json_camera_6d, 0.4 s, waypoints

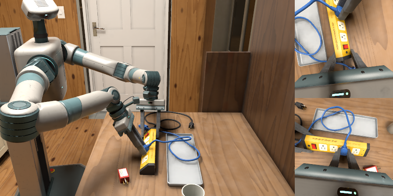R -17 207 1076, 50 81 31, -7 39 -92, 26. L 13 170 1222, -2 99 10, -99 -3 10, 57. Camera 666, -1 -92 -40
{"right": {"position": [-0.017, 0.207, 1.076], "rotation": [0.862, -0.440, -0.251, -0.069, 0.389, -0.918], "gripper": 0.026}, "left": {"position": [0.013, 0.170, 1.222], "rotation": [-0.100, 0.096, -0.990, -0.995, -0.029, 0.098], "gripper": 0.057}}

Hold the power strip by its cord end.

{"right": {"position": [-0.021, 0.207, 1.076], "rotation": [0.863, -0.436, -0.257, -0.075, 0.392, -0.917], "gripper": 0.000}, "left": {"position": [0.013, 0.172, 1.220], "rotation": [-0.091, 0.098, -0.991, -0.996, -0.027, 0.088], "gripper": 0.045}}
